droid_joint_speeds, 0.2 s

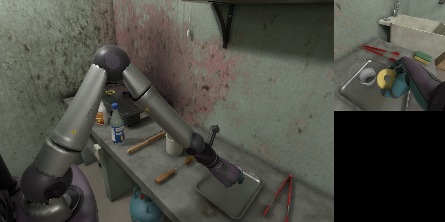R joints -9 40 -34 105 46 -2 29, 605 -215 90, 49 11 -87, 24 -97 1, 40, tips 15 8 124, 15 82 126, 6 45 63, -10 41 57, -22 41 51. Torso joints 547. Base. Camera 94 -452 636, 55 69 -47, 79 -61 3

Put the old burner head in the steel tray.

[0.56, 0.18, 0.70, 0.06, -0.25, -0.50, 0.10, 0.74, 0.000, 0.000, 0.000, 0.000, 0.000, 0.000, 0.000, 0.000, 0.000, 0.000, 0.000, 0.000, 0.000, 0.000, 0.000, 0.000, 0.000, 0.000, 0.00]
